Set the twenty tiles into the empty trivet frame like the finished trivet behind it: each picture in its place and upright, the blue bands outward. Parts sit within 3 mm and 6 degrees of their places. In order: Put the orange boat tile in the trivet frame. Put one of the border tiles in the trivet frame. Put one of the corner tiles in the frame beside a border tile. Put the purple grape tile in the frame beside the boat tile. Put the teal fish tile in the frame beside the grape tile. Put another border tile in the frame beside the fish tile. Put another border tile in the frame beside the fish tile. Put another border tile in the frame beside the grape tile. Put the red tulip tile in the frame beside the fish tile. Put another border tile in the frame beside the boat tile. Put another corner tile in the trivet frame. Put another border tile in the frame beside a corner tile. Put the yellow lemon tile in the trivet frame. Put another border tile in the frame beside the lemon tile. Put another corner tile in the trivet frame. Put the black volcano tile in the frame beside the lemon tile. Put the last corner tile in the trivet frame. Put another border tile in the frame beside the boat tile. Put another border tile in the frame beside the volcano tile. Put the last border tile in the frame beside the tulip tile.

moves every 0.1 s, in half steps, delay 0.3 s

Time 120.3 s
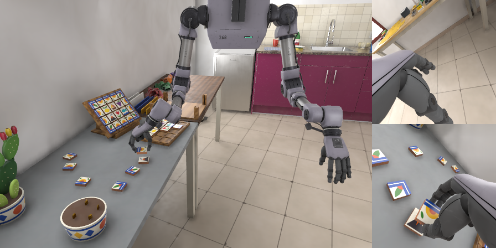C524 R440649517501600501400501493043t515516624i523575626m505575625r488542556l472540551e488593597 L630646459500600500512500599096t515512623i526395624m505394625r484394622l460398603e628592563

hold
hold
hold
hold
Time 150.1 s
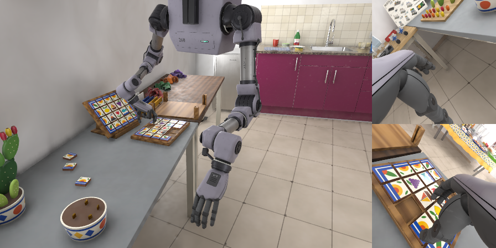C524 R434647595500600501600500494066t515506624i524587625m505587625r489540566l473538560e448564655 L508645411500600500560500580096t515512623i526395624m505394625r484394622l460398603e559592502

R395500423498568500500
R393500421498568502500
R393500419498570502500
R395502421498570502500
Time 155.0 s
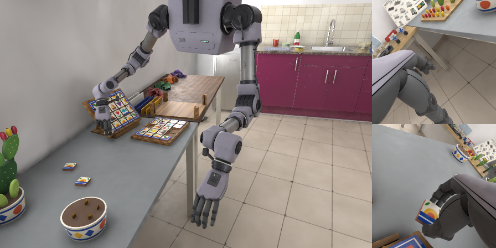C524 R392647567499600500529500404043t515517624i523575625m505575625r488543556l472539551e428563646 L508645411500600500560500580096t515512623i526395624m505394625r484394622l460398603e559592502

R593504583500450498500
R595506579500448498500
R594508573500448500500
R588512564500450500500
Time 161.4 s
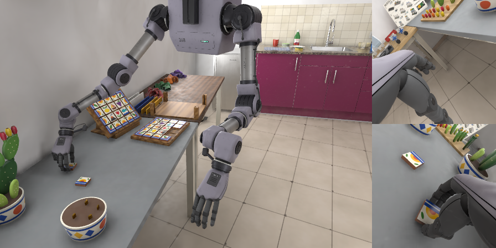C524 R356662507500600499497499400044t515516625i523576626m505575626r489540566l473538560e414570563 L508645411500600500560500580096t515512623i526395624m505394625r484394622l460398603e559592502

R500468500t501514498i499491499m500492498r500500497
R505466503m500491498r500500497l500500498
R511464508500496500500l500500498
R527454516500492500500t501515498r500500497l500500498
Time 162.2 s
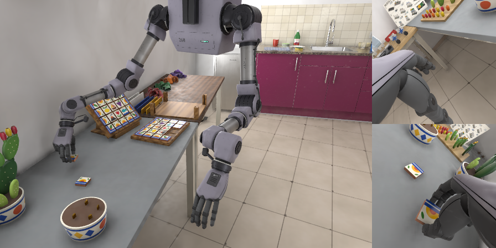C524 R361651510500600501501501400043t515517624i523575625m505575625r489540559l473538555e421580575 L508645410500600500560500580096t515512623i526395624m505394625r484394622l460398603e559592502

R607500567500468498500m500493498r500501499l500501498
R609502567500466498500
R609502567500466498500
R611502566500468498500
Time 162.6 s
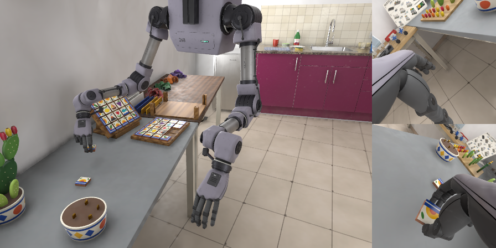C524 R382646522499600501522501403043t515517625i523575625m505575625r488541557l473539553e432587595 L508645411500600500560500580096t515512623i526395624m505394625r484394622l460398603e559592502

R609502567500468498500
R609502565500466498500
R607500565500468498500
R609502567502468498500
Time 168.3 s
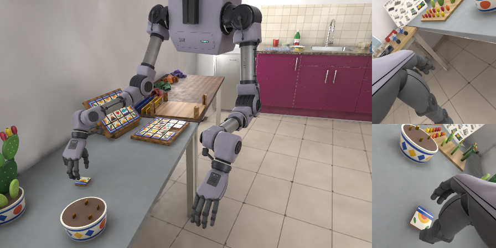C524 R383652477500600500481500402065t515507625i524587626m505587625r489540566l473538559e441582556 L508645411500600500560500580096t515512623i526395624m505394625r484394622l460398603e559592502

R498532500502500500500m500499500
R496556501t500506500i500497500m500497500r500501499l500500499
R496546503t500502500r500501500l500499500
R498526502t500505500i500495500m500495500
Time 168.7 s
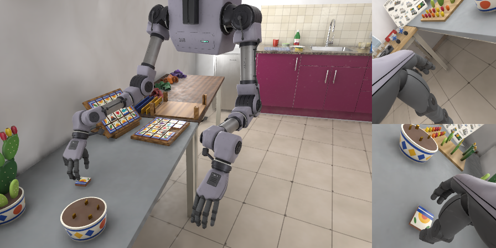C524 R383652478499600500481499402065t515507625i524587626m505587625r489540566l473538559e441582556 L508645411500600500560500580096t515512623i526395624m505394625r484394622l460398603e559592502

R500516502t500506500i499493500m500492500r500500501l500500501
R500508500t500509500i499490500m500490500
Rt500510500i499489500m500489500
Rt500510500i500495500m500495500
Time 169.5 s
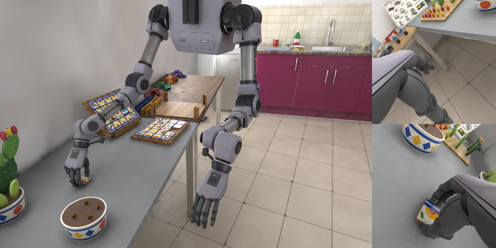C524 R382663478500600500481500402044t515516625i523575626m505575626r489540566l473538560e437579552 L508645411500600500560500580096t515512623i526395624m505394625r484394622l460398603e559592502

R500468500500498498500t501514498i499492499m500492499r500500497
R505460505t501514498i499491499r500500497l500500498
R513456516500496500500m500492498l500500498
R530450536500488500500i499492499r500500497l500500498
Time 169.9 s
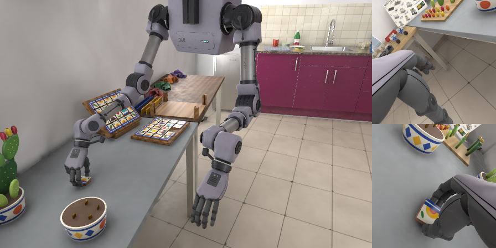C524 R382661478500600500481500402044t515517624i523576625m505576625r489540564l473538558e438579552 L508645411500600500560500580096t515512623i526395624m505394625r484394622l460398603e559592502

R547448558500480500500
R566468579500472498500t501515497r500501497l500501498
R581488595500466498500
R586498604500464498500
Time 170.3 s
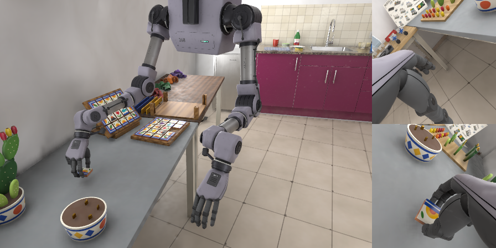C524 R385651482500600500486500401043t515517624i523575625m505575625r489540560l473538555e443585560 L508645410500600500560500580096t515512623i526395624m505394625r484394622l460398603e559592502

R589502608502464498500r500501498l500501498
R586502602502464498500
R586502602500464498500
R587502606500462498500
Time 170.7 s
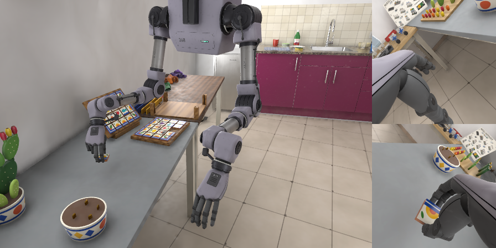C524 R402646502500600500509500400043t515517624i523575625m505575625r488541558l473539553e455593581 L508645410500600500560500580096t515512623i526395624m505394625r484394622l460398603e559592501

R587502606500462498500
R586502602500464498500
R588502604502464498500t501515498r500501500l500501499
R589502606502464498500
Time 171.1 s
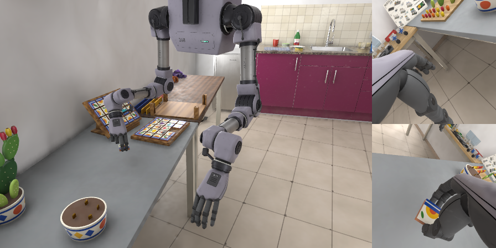C524 R421646524500600500536500407043t515517624i523575625m505575625r488542556l472539552e466594603 L508645411500600500560500580096t515512623i526395624m505394625r484394622l460398603e559592501

R589502606502462498500
R589502606500462498500
R586504604500464498500
R586506604500464500500
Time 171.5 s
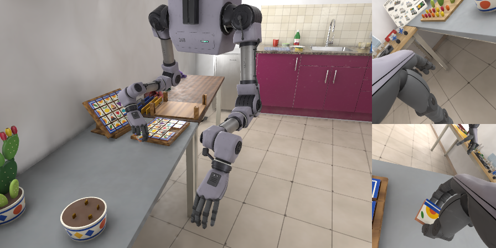C524 R440646547500600500559500419043t515517624i523575625m505575625r488543556l472540551e476588624 L508645411500600500560500580096t515512623i526395624m505394625r484394622l460398603e559592502

R586506602502464500500
R581510595502468498500
R569514581500472498500
R549514559500478500500
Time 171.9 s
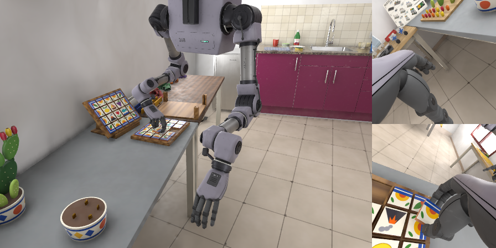C524 R459647569500600499579500439043t515517624i523575625m505575625r488543556l472540551e488577640 L508645411500600500560500580096t515512623i526395624m505394625r484394622l460398603e559592502

R534512541502486500500
R517508520
hold
hold
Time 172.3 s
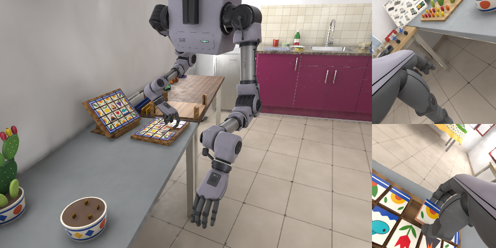C524 R474649587500600499590500457043t515517624i523575625m505575625r488543556l472540551e499566647 L508645411500600500560500580096t515512623i526395624m505394625r484394622l460398603e559592502

hold
R504516497504496514500t501511498i500494499m500494498
R509532495509494523500t500504500i500498500m500498500
R513528492509496517500t500499500i500501500m500501500
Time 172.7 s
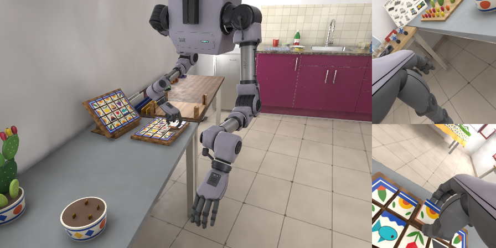C524 R476650590500600500591500460043t515517624i523575625m505575625r488543556l472540551e501565647 L508645411500600500560500580096t515512623i526395624m505394625r484394622l460398603e559592502

R504516497
R496510503
Rt501500500i500501500m500501500
Rt500498500i500503500m500503500
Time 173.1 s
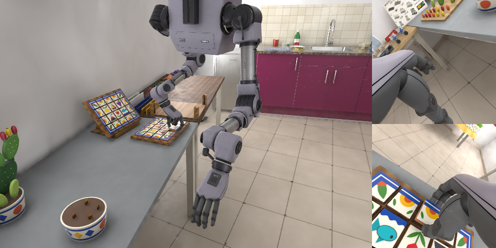C524 R478655589490599504592511462045t515515624i523576626m505575625r488543556l472540551e512566637 L508645410500600500560500580096t515512623i526395624m505394625r484394622l460398603e559592502

Rt500494500i501508500m500507500r500499502l500499502
Rt500495500r500498506l501498505
Rt500497500i501507500r500497507l501498506
R500500500498500498500r500498507l500498505
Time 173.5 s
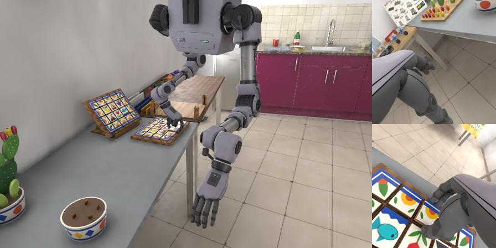C524 R478656589489599505592512463048t515514624i523577626m505577625r488543556l472540551e512567637 L508645411500600500560500580096t515512623i526395624m505394625r484394622l460398603e559592502

R498486500494500487500i500501500l500499504
R494468501491500479500t500499500m500502500r500500503
R482454501494500485500t500495500i500503500m500506500l500500502
R469450493t500492500i501507500m500509500
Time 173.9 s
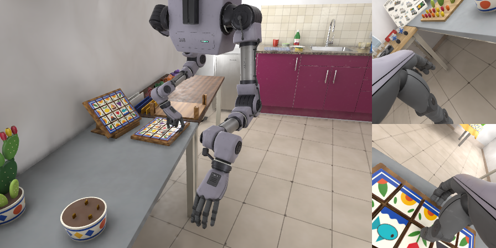C524 R477656589490599504592511462059t515510624i524585626m505583625r489540563l473538557e512566637 L508645410500600500560500580096t515512623i526395624m505394625r484394622l460398603e559592502

R436454477500498498500t500489500i501510500m500511500
R398454467t500489500i501510500m500510500
R382444465500496500500m500507500
R384434467
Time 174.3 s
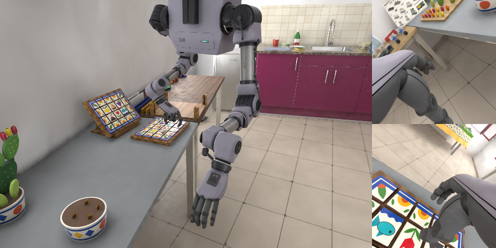C524 R474648589500600500593500462067t515506625i524588626m505588625r489540566l473537559e500566647 L508645411500600500560500580096t515512623i526395624m505394625r484394622l460398603e559592502

R394432467498498498500
R398434469498498498500
R415446472500498500500
R438462479
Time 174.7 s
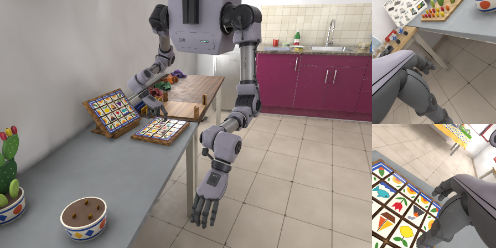C524 R451635581500600500593500464088t515495624i525598626m505598625r489540566l473537559e460565656 L508645411500600500560500580096t515512623i526395624m505394625r484394622l460398603e559592502

R470482490
hold
hold
R502502500
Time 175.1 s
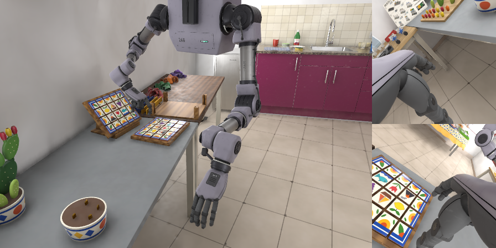C524 R433623576500600500594500466088t515495624i525598626m505598625r489540566l473537559e422547655 L507645410500600500560500580096t515512623i526395624m505394625r484394622l460398603e559592502

hold
hold
hold
hold
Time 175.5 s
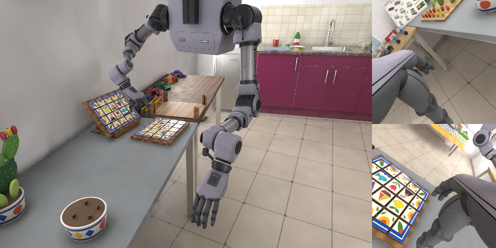C524 R432623575500600500594500465088t515495624i525598626m505598625r489540566l473537559e419544654 L508645411500600500560500580096t515512623i526395624m505394625r484394622l460398603e559592502

hold
hold
hold
hold
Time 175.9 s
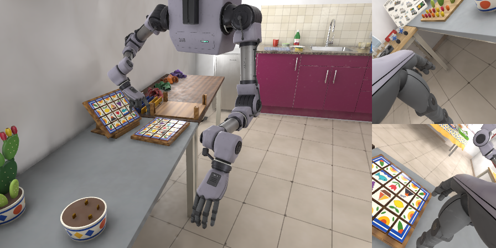C524 R431623575500600500594500466088t515495624i525598626m505598625r489540566l473537559e419544654 L508645411500600500560500580096t515512623i526395624m505394625r484394622l460398603e559592502

hold
hold
hold
hold
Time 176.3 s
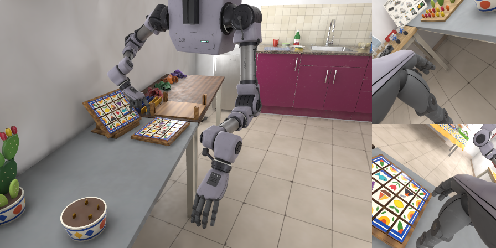C524 R431623575500600500594500466088t515495624i525598626m505598625r489540566l473537559e419544654 L508645411500600500560500580096t515512623i526395624m505394625r484394622l460398603e559592502

done
